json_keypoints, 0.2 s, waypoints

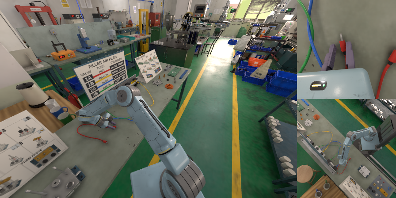R 479 279 18, -14 -61 -78, -97 24 -1, 26. Camera 20 159 641, 71 -23 -66, -31 -95 0
{"arm": {"points": [496.1, 352.3, 111.4, 501.4, 273.7, 18.0, 456.4, 285.0, 17.5]}}

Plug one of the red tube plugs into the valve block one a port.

{"arm": {"points": [496.2, 351.5, 107.8, 501.8, 273.0, 14.2, 456.7, 284.2, 13.7]}}
